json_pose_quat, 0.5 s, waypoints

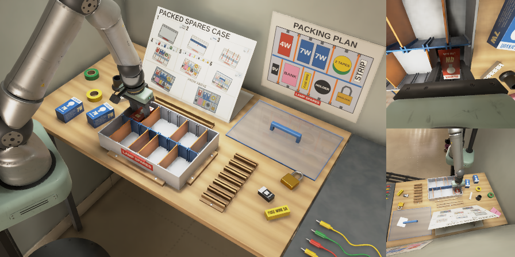R 457 95 50, 13 5 -99, -36 93 0, 44. Base. Camera -4 -884 1016, 41 59 -70, 83 -56 1
{"arm": {"position": [0.457, 0.095, 0.050], "rotation": [0.066, -0.183, 0.981, 0.013], "gripper": 0.044}, "base": [0.000, 0.000, 0.000]}

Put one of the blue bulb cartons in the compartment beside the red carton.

{"arm": {"position": [0.457, 0.095, 0.052], "gripper": 0.059}}
